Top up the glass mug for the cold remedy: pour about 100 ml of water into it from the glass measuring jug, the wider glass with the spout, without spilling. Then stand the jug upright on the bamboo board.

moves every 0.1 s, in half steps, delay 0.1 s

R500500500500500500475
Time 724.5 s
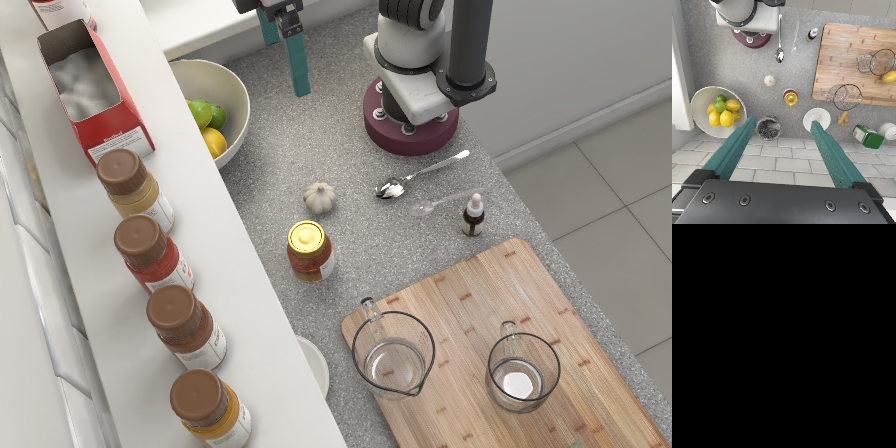C560 R470653393500600500543500409080

R503508499500502500500
R507518499499504497500
R517538498498510495500
R527560497496516491500
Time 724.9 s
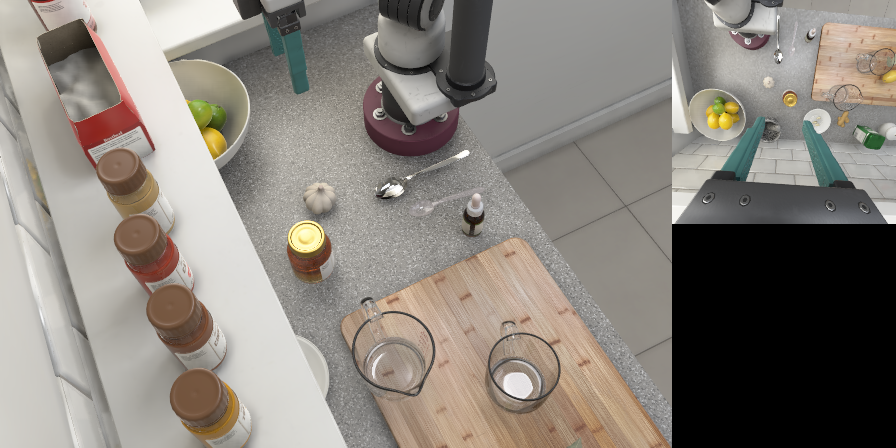C560 R471656393501600500540499409055

R536582493495522488500
R543600489494528485500
R546612482492534482500
R548616476489538478500
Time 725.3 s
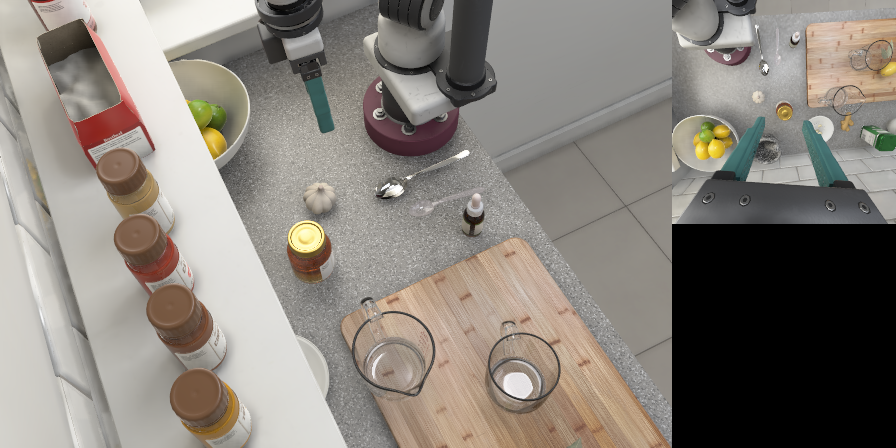C560 R479675391510599496523493403055

R543614469489544475500
R538612461490548474500
R532604456489550471500
R523592451488552473500
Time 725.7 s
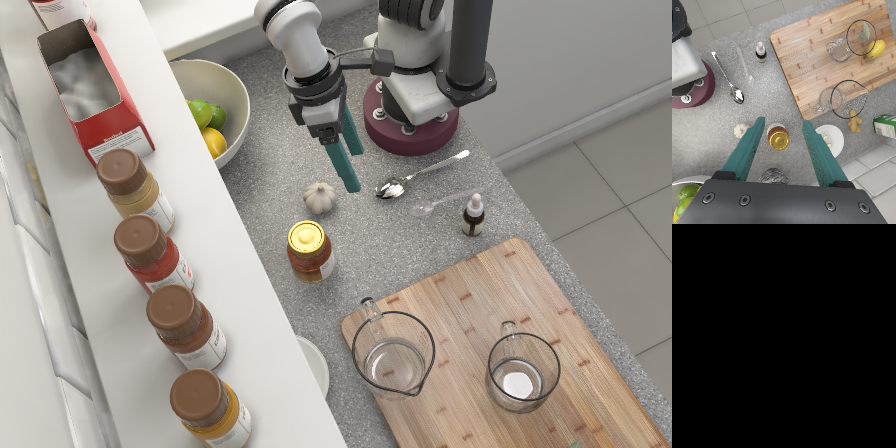C560 R488700384525595483489486402055

R514580446488554473500
R507568442486554472500
R498556442486552472500
R491548442488552473500
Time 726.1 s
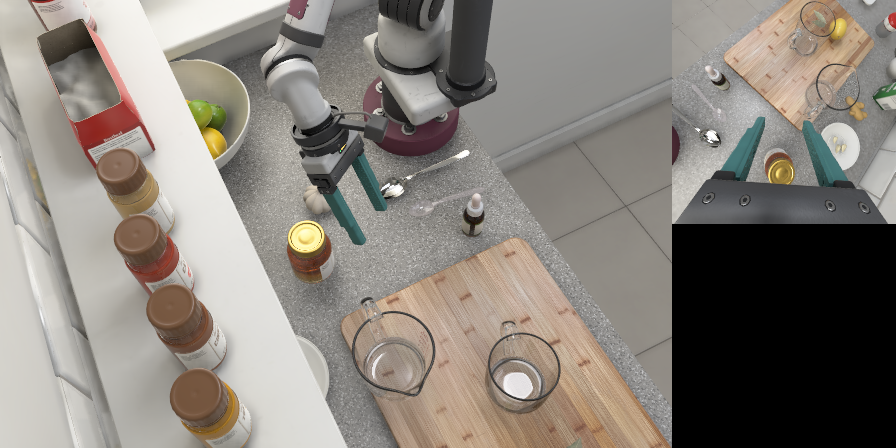C560 R491716373534587465449485415055

R487542445488552473500
R484534447487552474500
R482526454488548477500
R484522463490540481500
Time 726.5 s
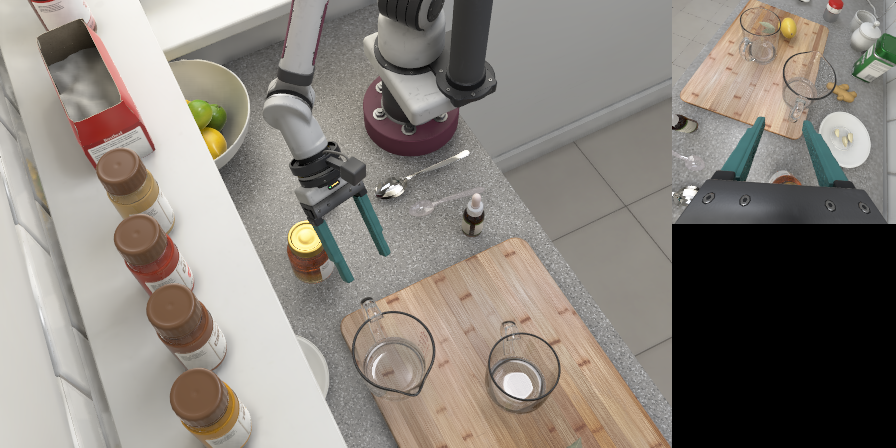C560 R488725362533577446419493441055

R487514474492530486500
R491508483494520490500
R494504490497512494500
hold
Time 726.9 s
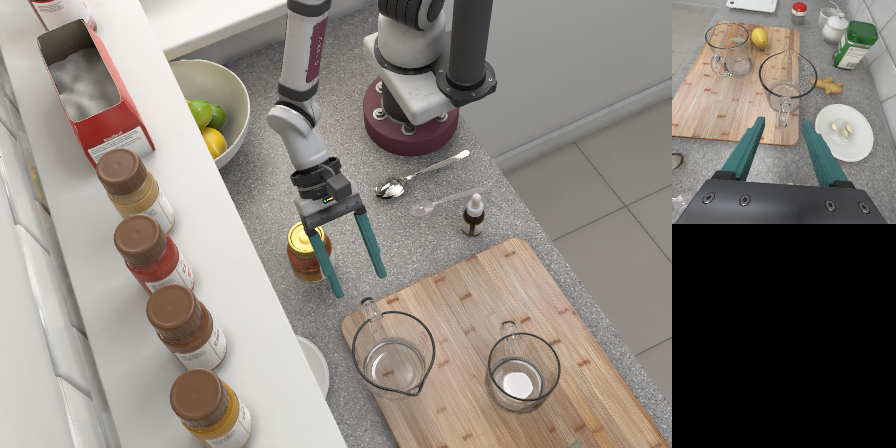C560 R486728357529571436409500458055

hold
R501500498
R503510495
R506522490
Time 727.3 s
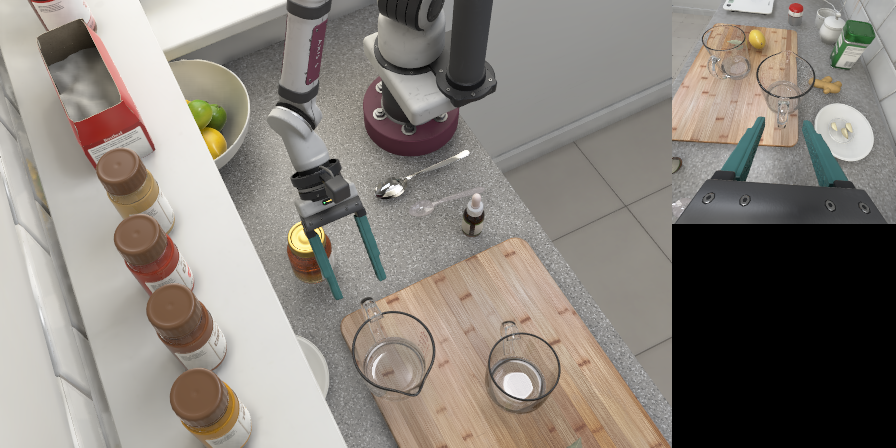C560 R486728356529571436409500459055

R509538480
R513552473
R517558470
R517558470
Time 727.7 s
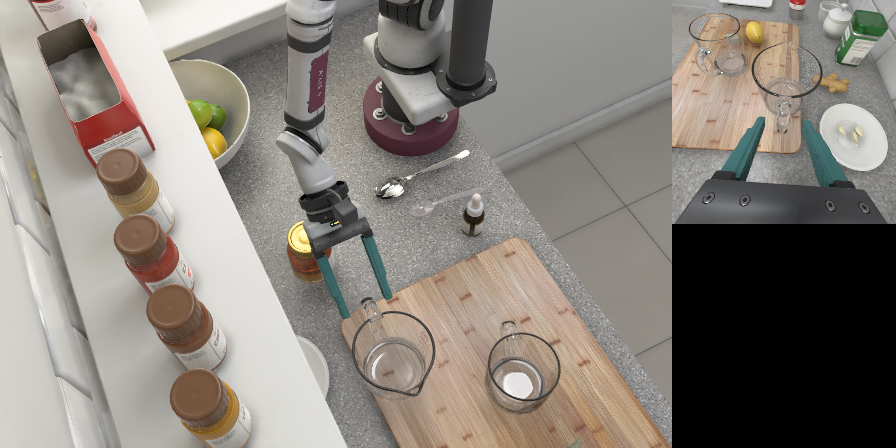C560 R488737352529571436409500459055

R513548473
R511538476
R508524482
R506516490
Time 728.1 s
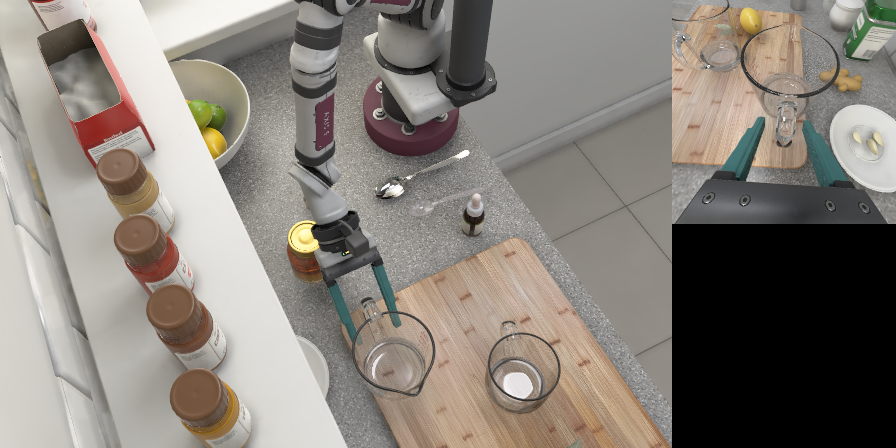C560 R491747346529571436409500459055

R503508495
hold
hold
R500498500500500500460
R500500500500500500460
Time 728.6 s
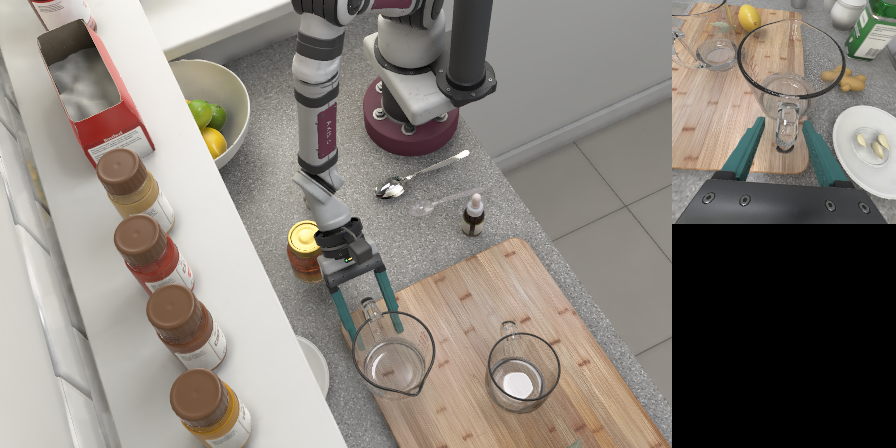C560 R492749345529571436409500459055

R500500500500500500460
R500500500500500500460
R501498498498500499469
hold
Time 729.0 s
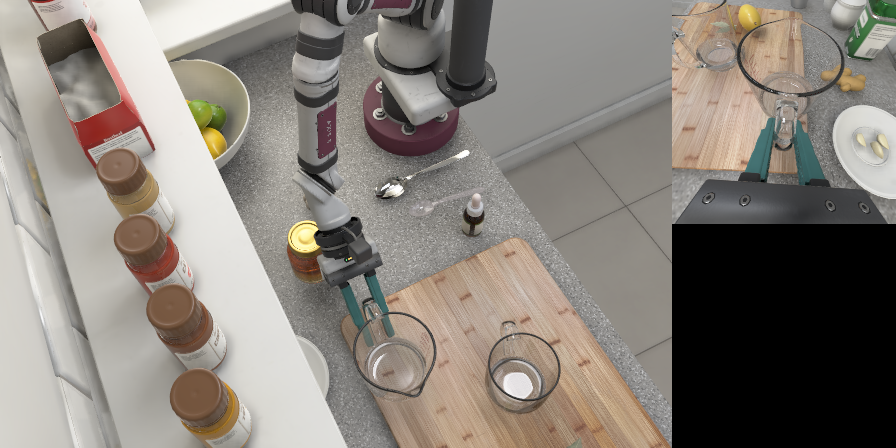C560 R492749345529571436409500459017

hold
hold
R500492500
R500484500
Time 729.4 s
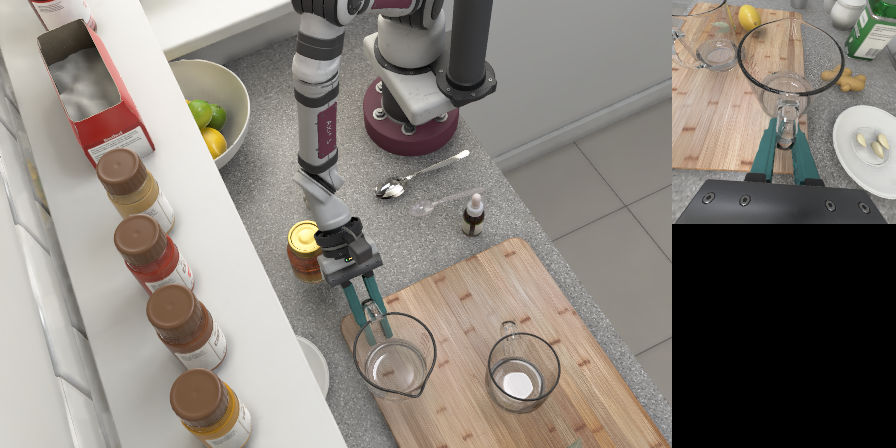C560 R492749345529571436409500459017

R500470500499498502500
R501460503499496502500
R503450506502492501500
R507440513506488501500
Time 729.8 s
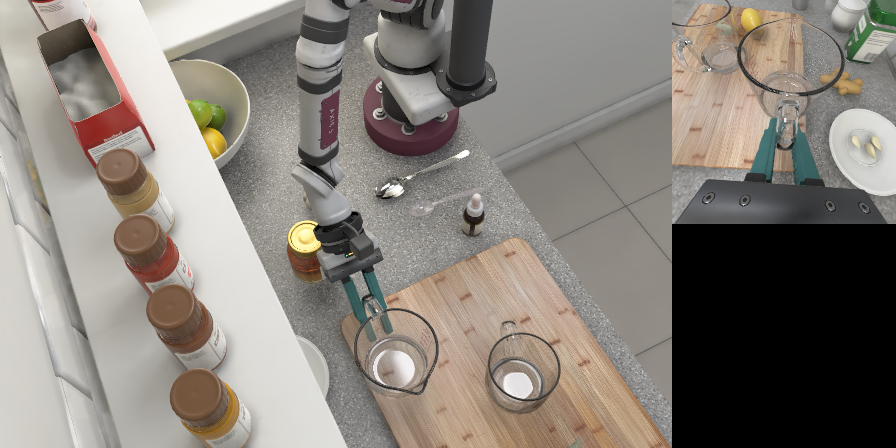C560 R492744346529573438409499458017

R512440520511486504500
R516446525512484507500
R520454530514484508500
R523460533517484510500
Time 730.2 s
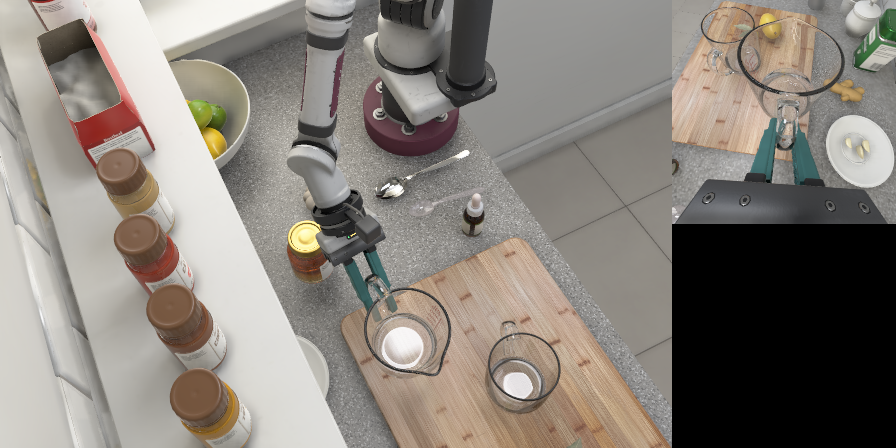C560 R494733350531580448414500449017

R526468535518484512500
R528474536517484514500
R525480533516484513500
R524482527516486512500
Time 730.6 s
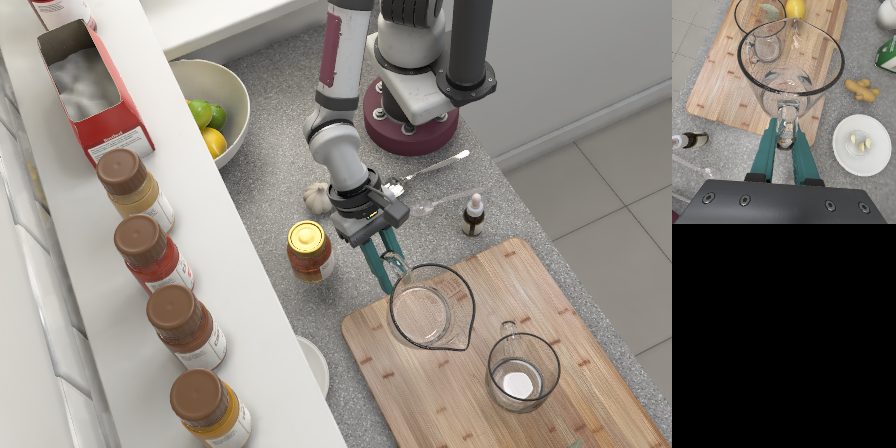C560 R499727358527590465421500439017

R521486521513488510500
R515488515508490507500
R509492509505494503500
R506494506503498502500
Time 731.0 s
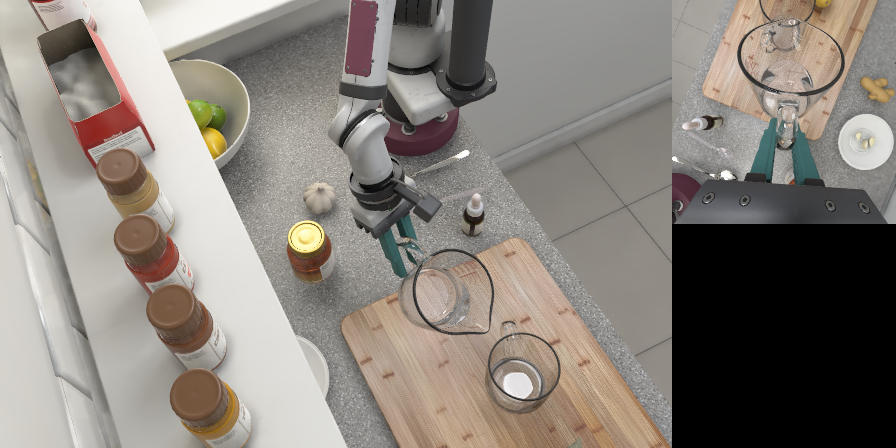C560 R503725363521595477427500432017

hold
hold
hold
R501490498502498501500
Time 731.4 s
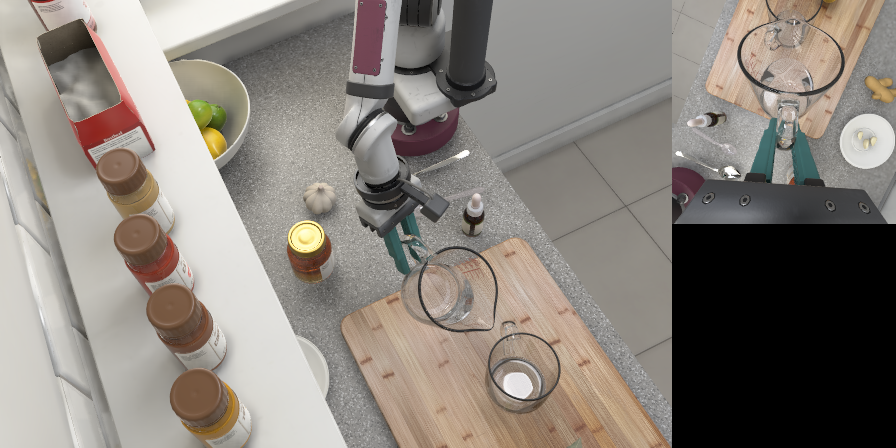C560 R504724363519596480428500431017

R504484497504498505500
R509478491507500508500
R515474485509500509500
R519472478512500511500
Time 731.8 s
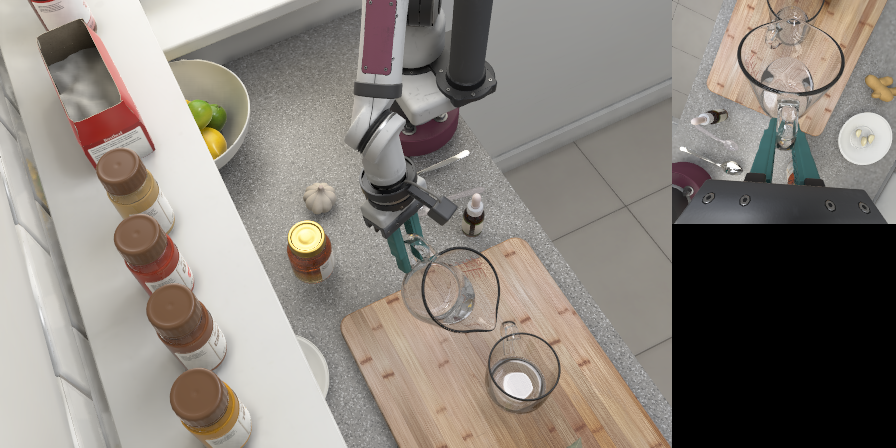C560 R505722363515598484428500430017

R524470474512500511500
R527472472512500511500
R526474473512500511500
R521476479512500511500
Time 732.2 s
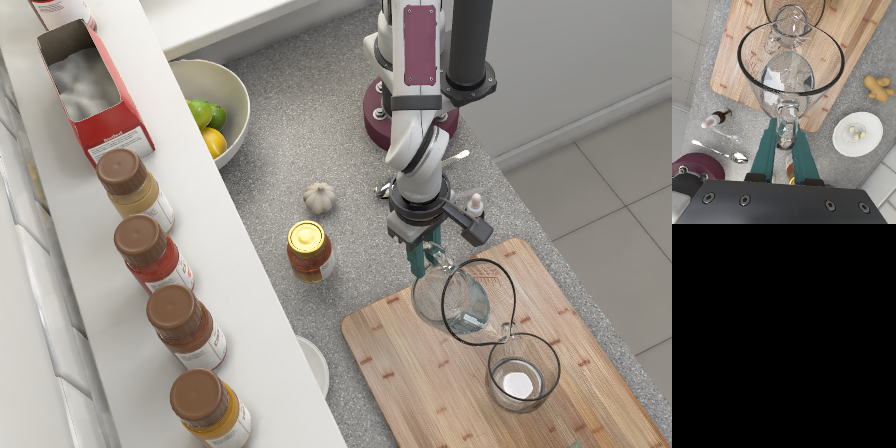C560 R509717358504600496428500430017

R513476484512500511500
R511478488512500511500
R508480490512500511500
R507480492510500510500
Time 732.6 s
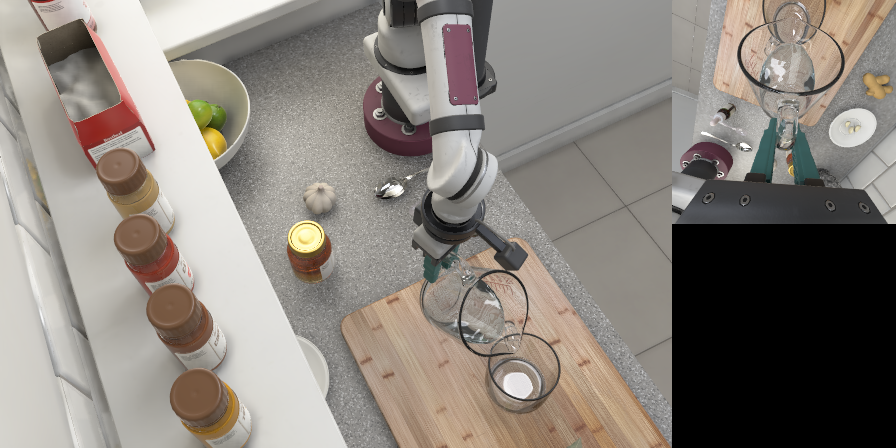C560 R513713355493599508428500430017

R507480492510500510500
R507480492509500509500
R506482494509500509500
R506484494507500508500
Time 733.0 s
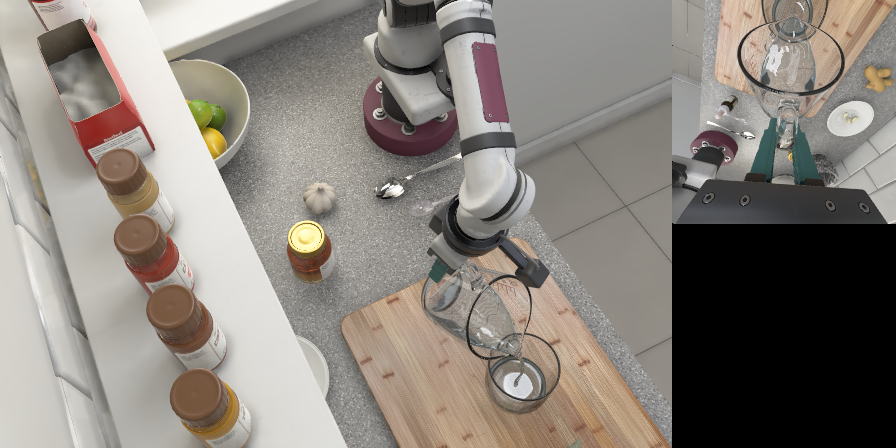C560 R514709353484597517428500430017

R506486494506500506500
R505488496504500505500
R502490497504500505500
R502490497505500503500
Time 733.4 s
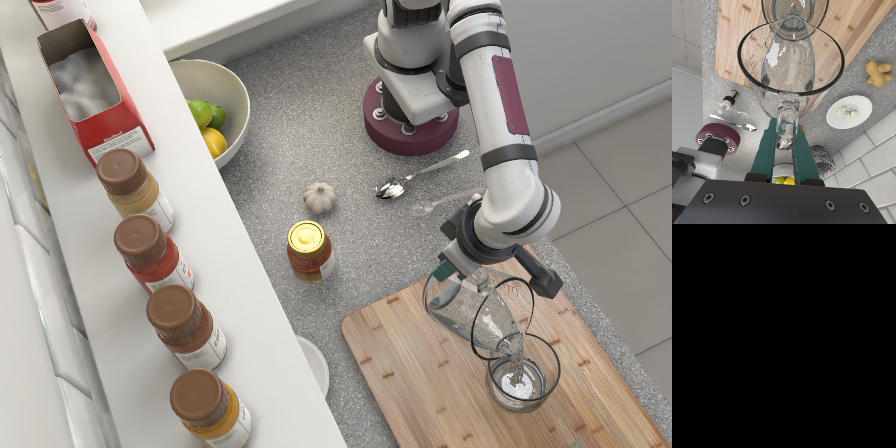C560 R515707353478595522428500431017

R502492497503500502500
hold
hold
hold
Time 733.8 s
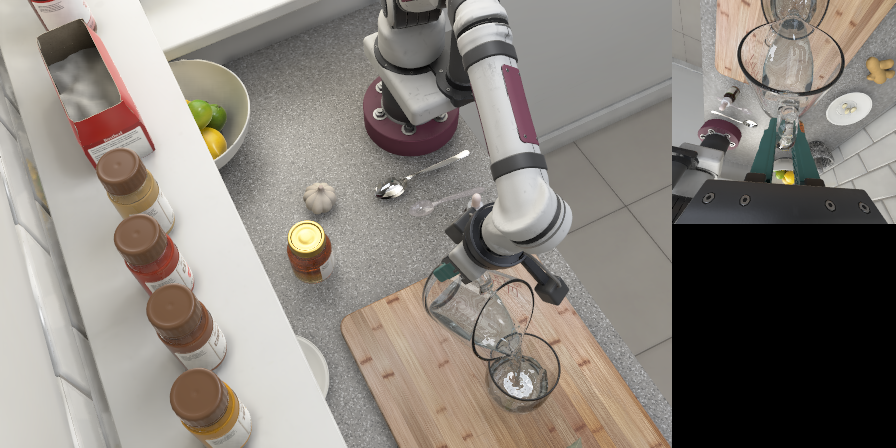C560 R515706352475594525428500431017

R500498500497500498500
R500500500496500495500
R499500502496500495500
hold
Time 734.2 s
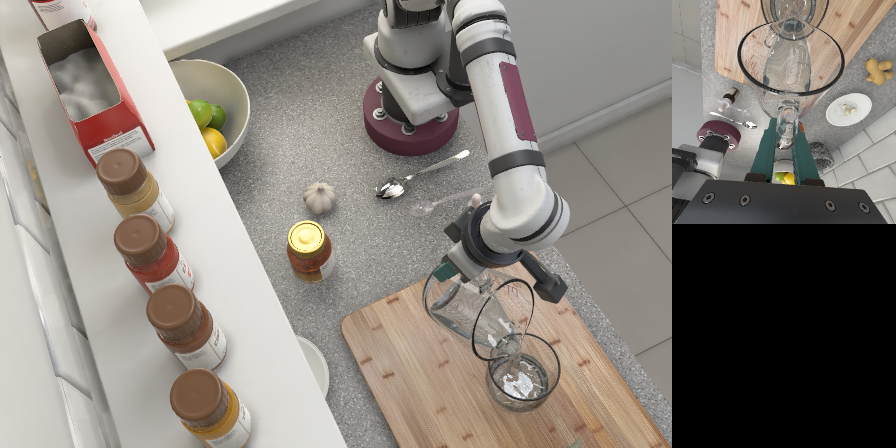C560 R515706352477594524428500431017

hold
R501496498498500499500
hold
hold
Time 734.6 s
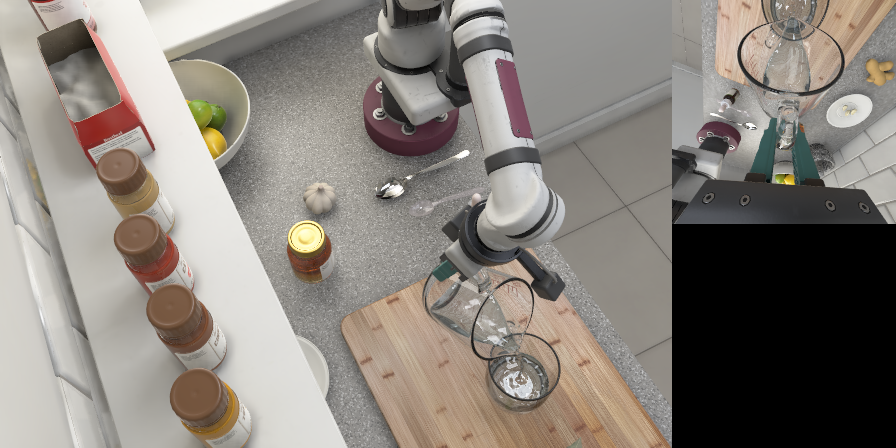C560 R515706353477595523428500431017

hold
hold
hold
hold
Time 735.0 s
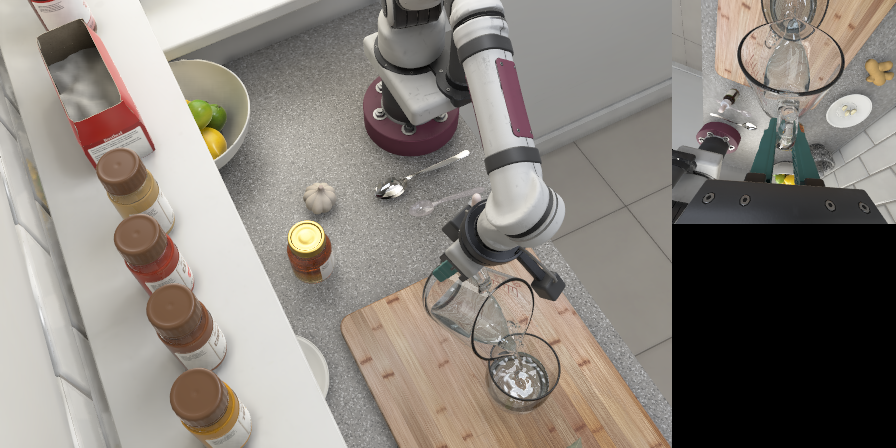C560 R515706353477595523428500431017

hold
hold
R501494498500500500500
R501492498502500501500
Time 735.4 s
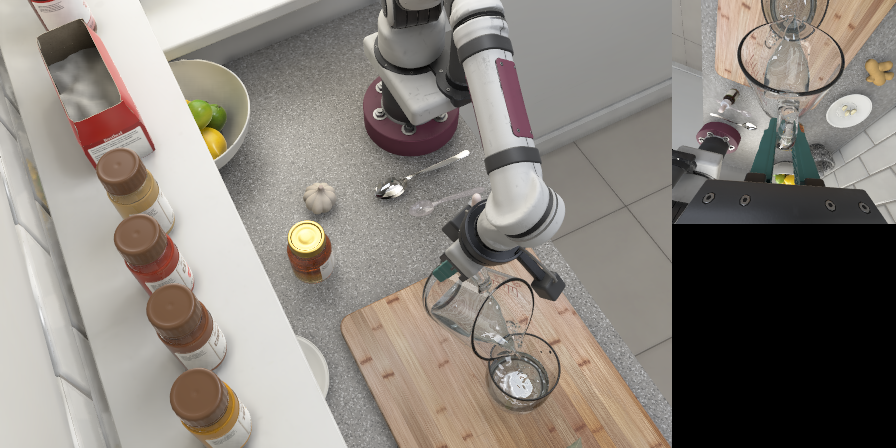C560 R515706353477595523428500431017

R501492498503500502500
R504494497
R504494497500500500500
R500496500
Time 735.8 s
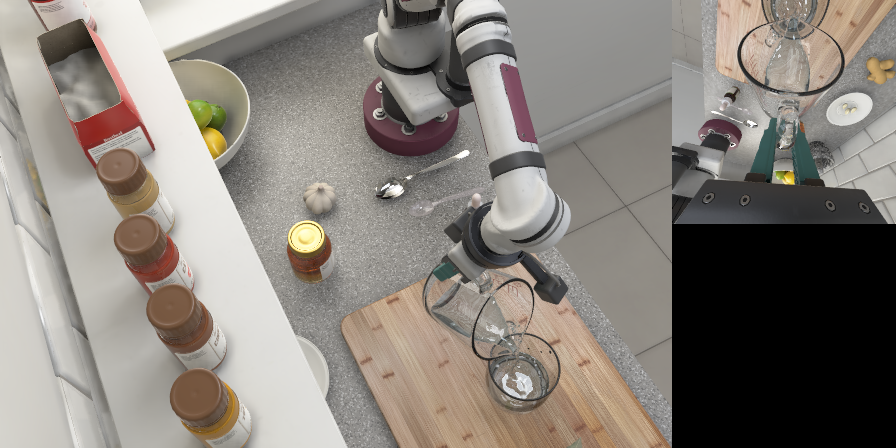C560 R515706352476594525428500431017

R499502502495500497500
R496508503490500492500
R494518506484500484500
R490524510477500476500
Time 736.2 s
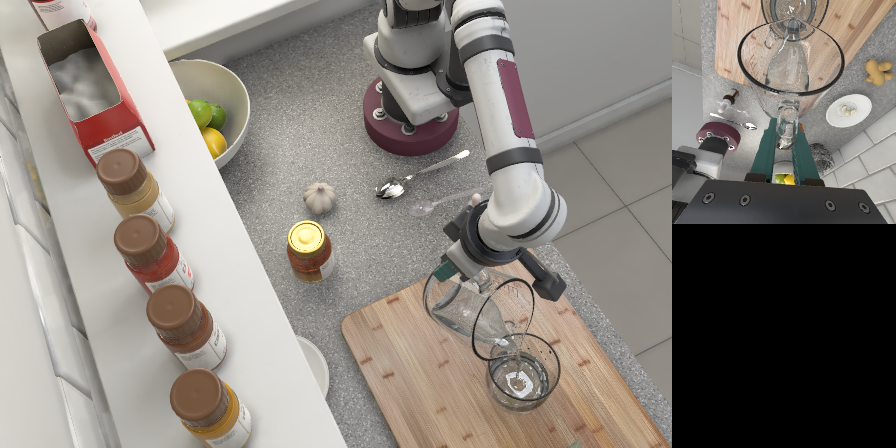C560 R515707352478595522428499431017

R489526512473500474500
R489526512473500474500
R489526512475500475500
R487524511475500475500
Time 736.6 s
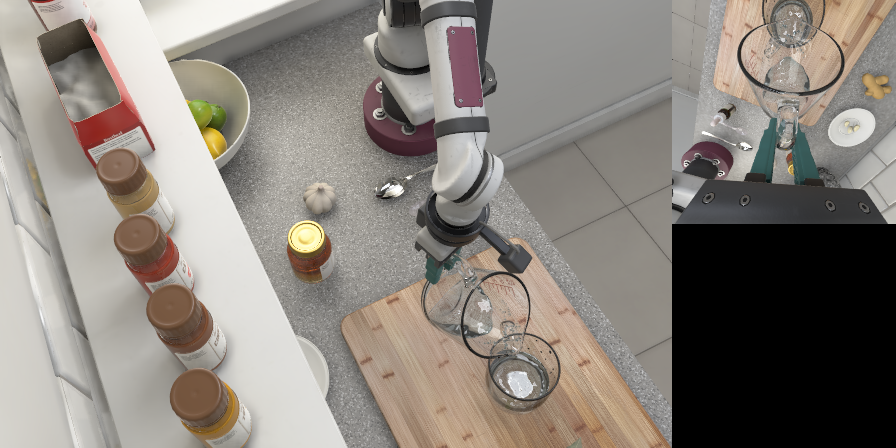C560 R513713355496600504428500430017

R483528509472500475500
R481532510472500475500
R481534510474500476500
R482536508478500478500
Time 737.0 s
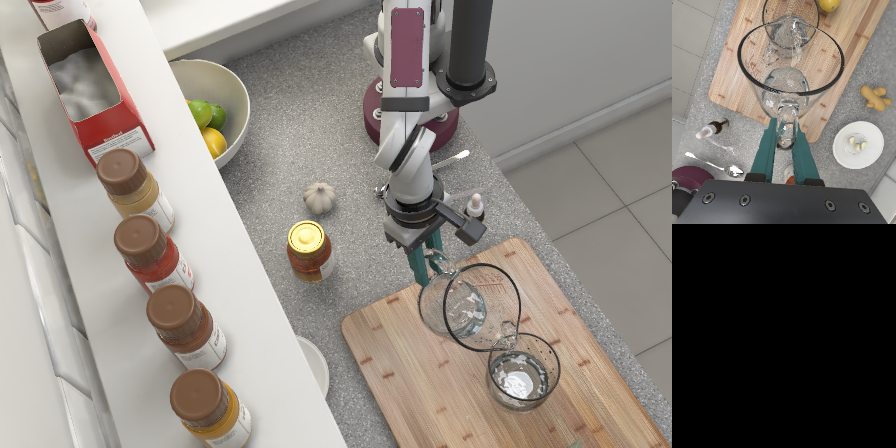C560 R510720357515598485428500430017

R482534508481500480500
R483532506482500483500
R486530504482500483500
R489530503484500484500
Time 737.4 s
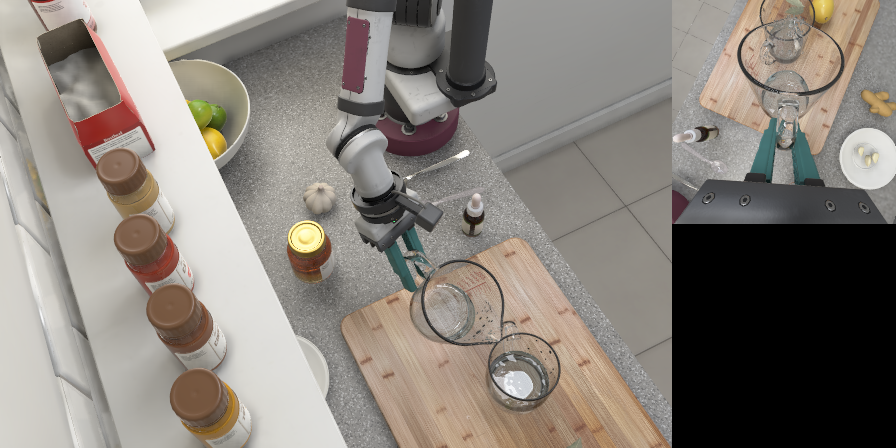C560 R506728358529591470428500430017

R491530504484500484500
R492532502484500484500
R491532500484500484500
R493530501483500486500
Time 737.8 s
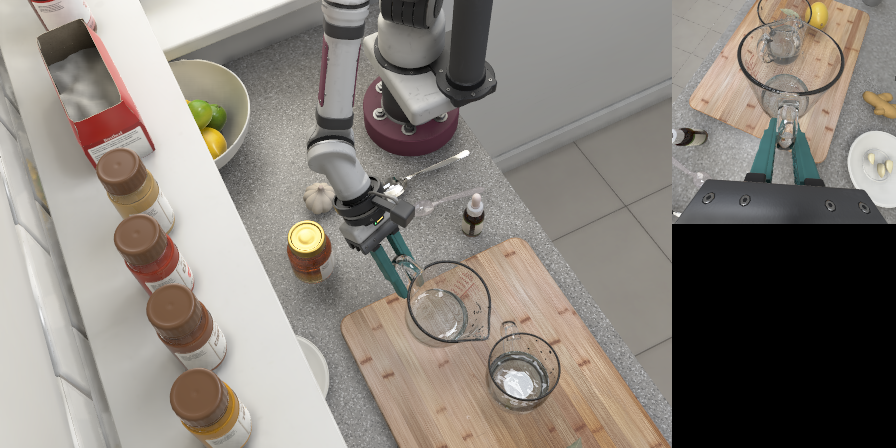C560 R504736359539583460428501431017

R493530501483500486500
R496530500484500487500
R497528501490500490500
R497526501492500493500
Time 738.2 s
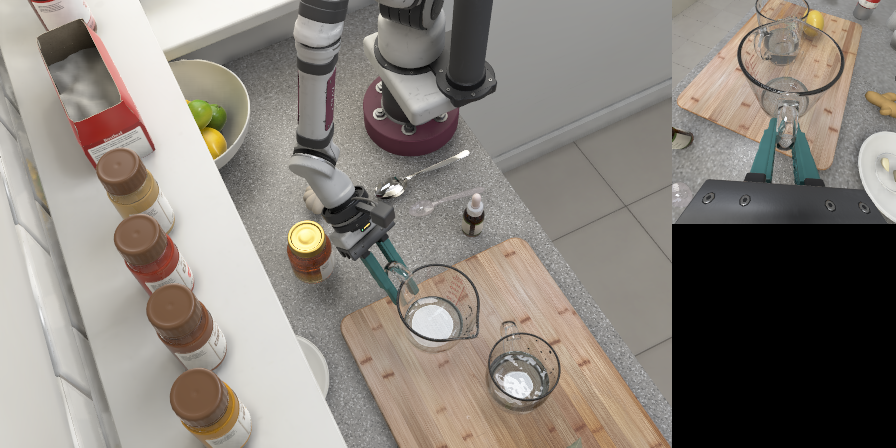C560 R502743359547574451428500431017

R498522499
R500516500
hold
hold
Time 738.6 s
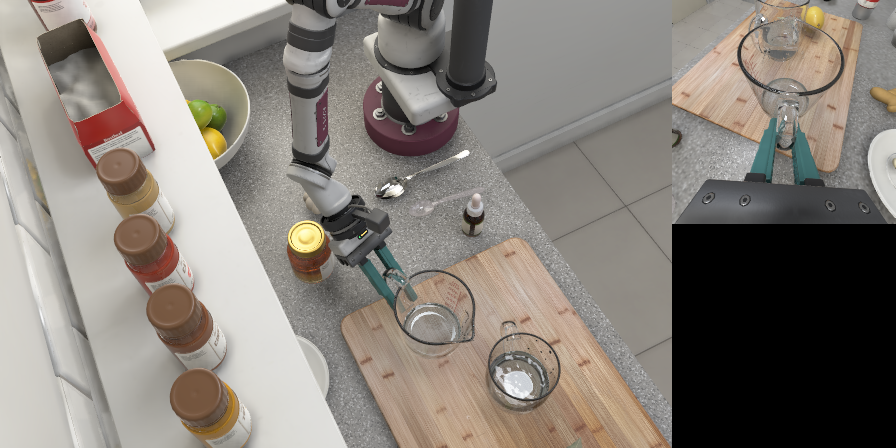C560 R502748359549571449428500431017

hold
hold
hold
hold
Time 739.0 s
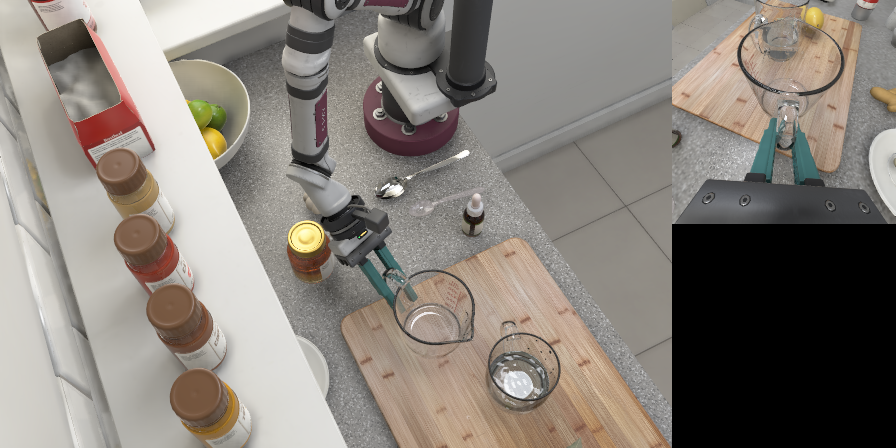C560 R502748359549571449428500431017

hold
hold
hold
hold
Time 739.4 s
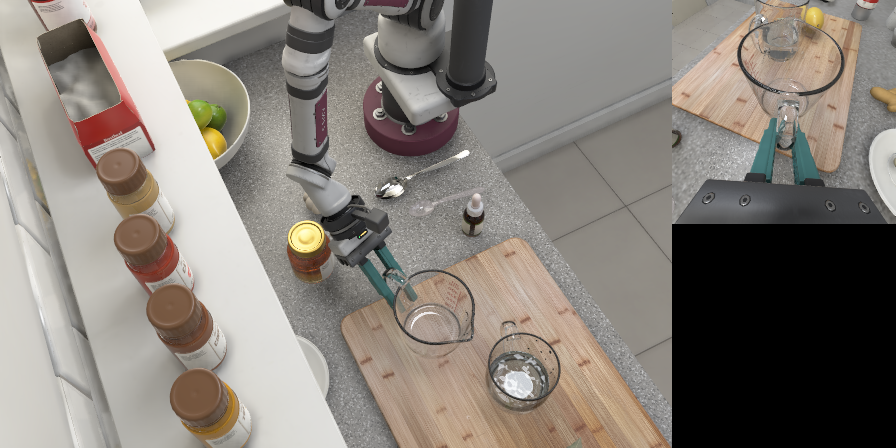C560 R502748359549571449428500431017

hold
hold
hold
hold
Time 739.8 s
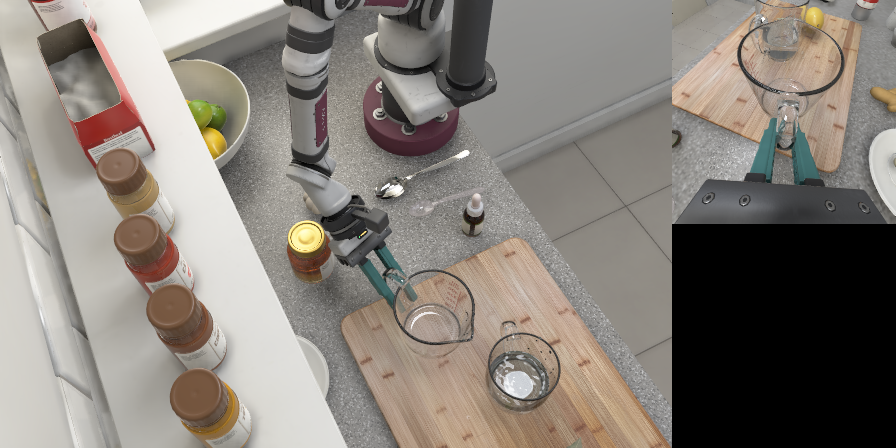C560 R502748359549571449428500431017

hold
hold
hold
hold
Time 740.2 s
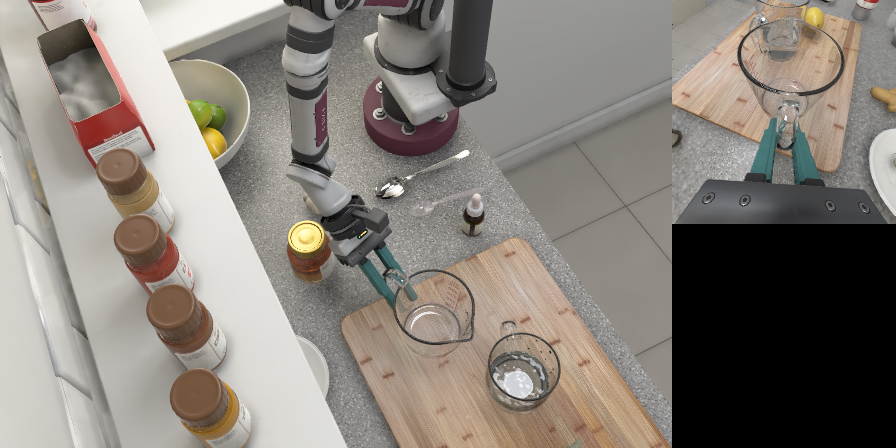C560 R502748359549571449428500431017

R500500500
hold
hold
hold
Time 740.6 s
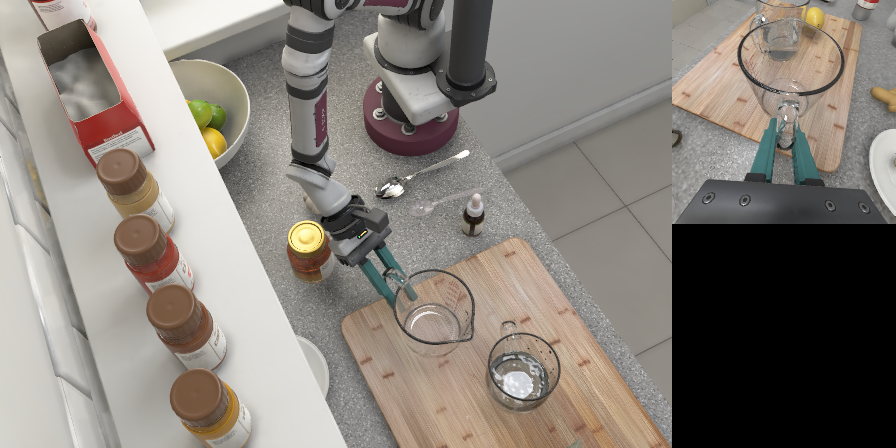C560 R502748359549571449428500431017

hold
hold
hold
R500502500500500500538
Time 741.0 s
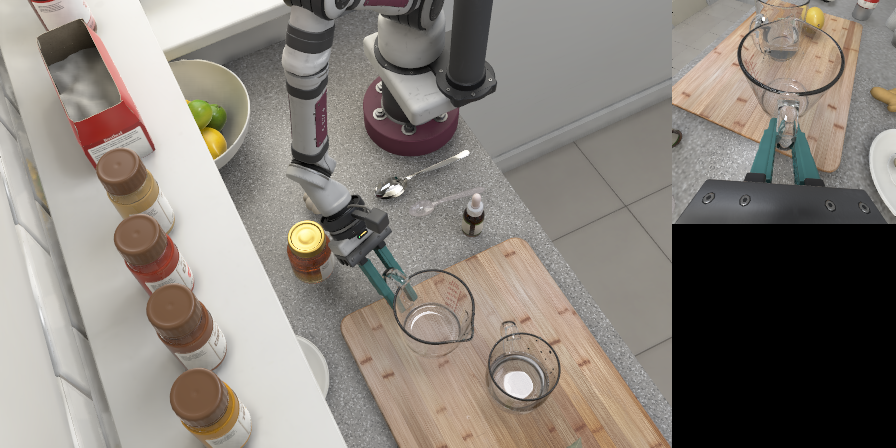C560 R502748359549571449428500431017

hold
hold
hold
hold
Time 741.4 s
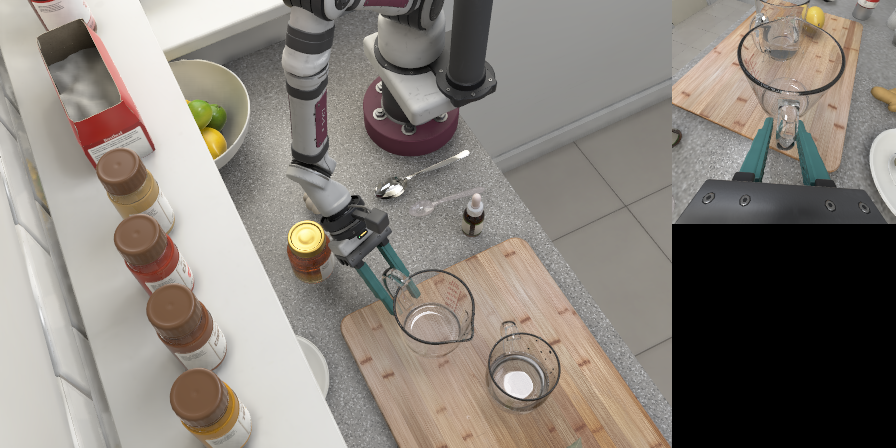C560 R502749359549571449428500431038

hold
R499498502
R495492504
R490484510
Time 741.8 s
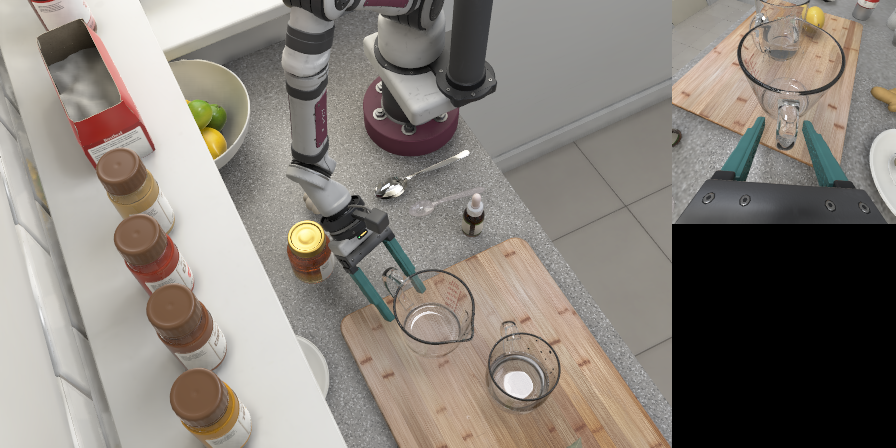C560 R502749359549571449428500431055

R482468520
R476452526500500500525
R474436527
R475428528
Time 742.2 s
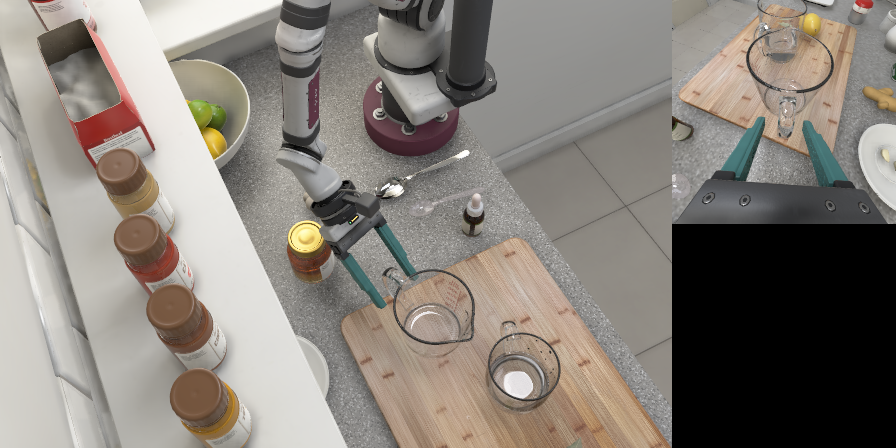C560 R499742363549571449428500431055

R479428521
R487438516
R492456510
R497474505
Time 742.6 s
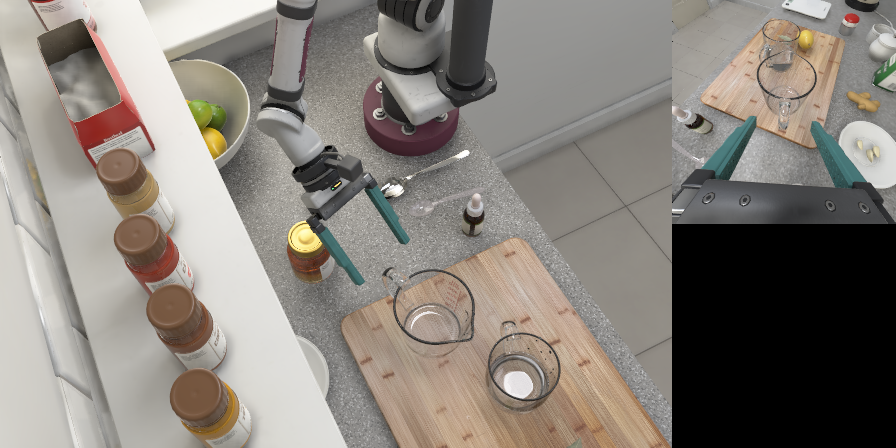C560 R494727367549571449428500431080

R500486500
R500496500
hold
hold
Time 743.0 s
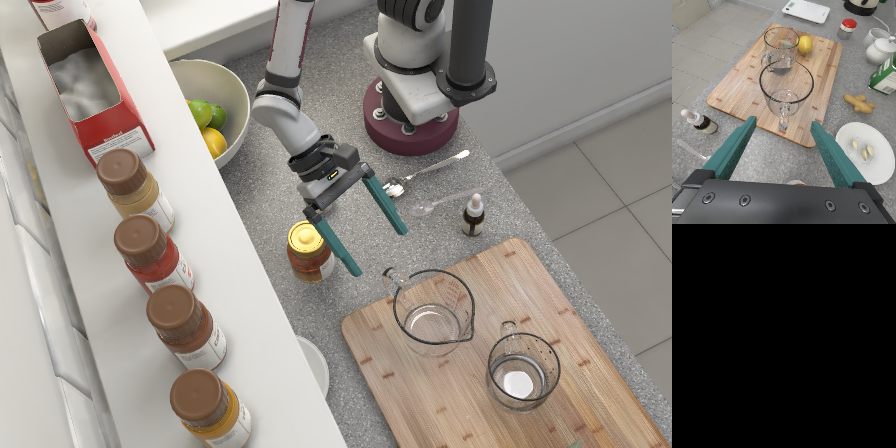C560 R494724368549571449428500431080

hold
hold
hold
hold
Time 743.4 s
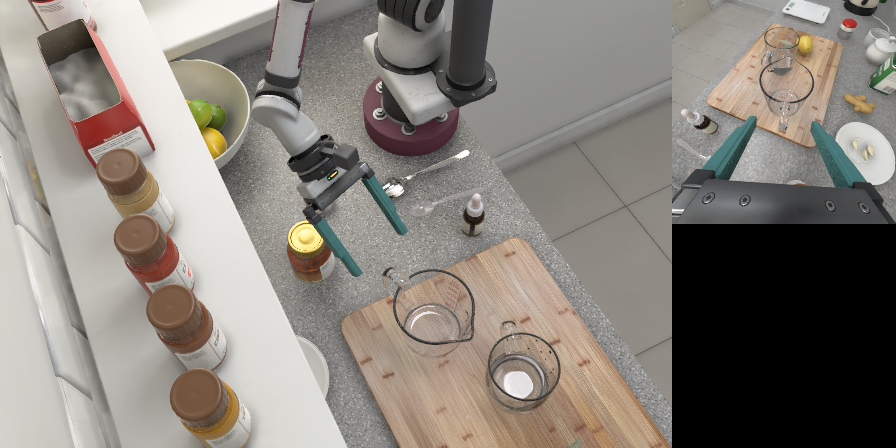C560 R494724368549571449428500431080

hold
hold
hold
hold
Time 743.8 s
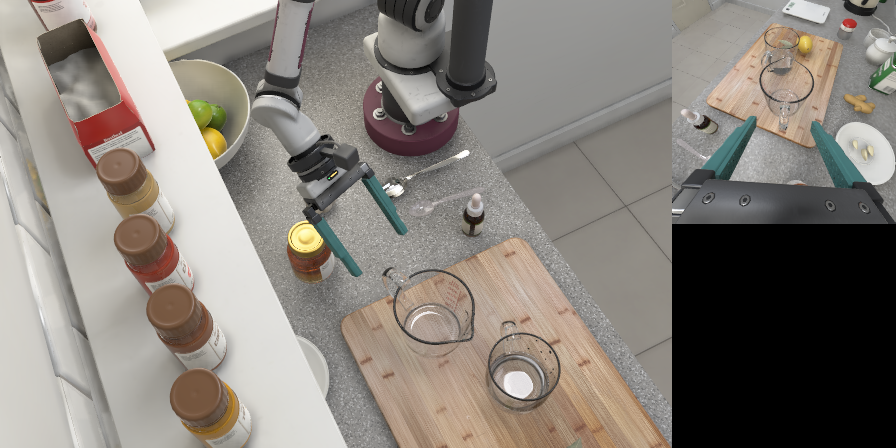C560 R494724368549571449428500431080

hold
hold
hold
hold
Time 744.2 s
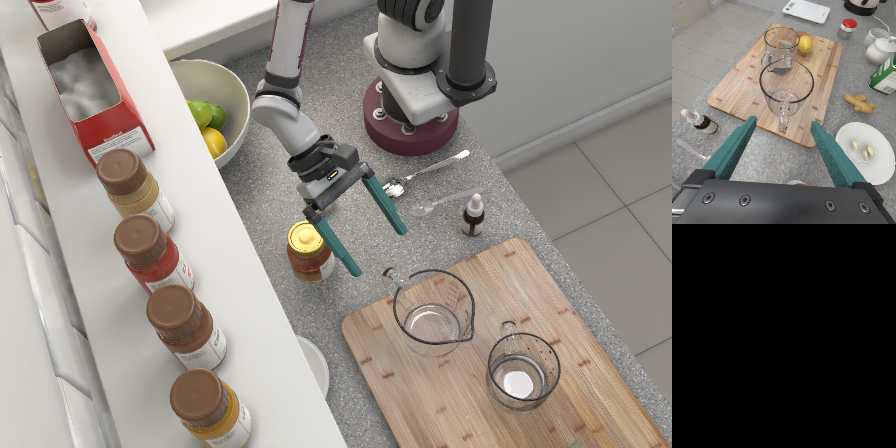C560 R494724368549571449428500431080

hold
hold
hold
hold
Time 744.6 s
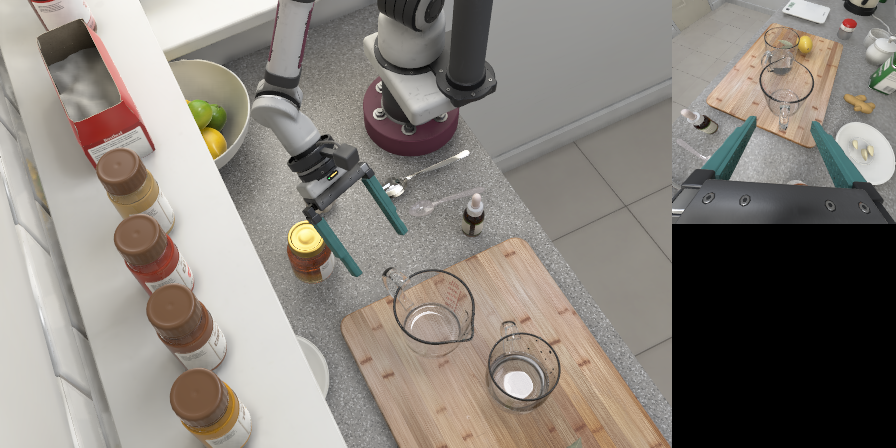C560 R494724368549571449428500431080

done
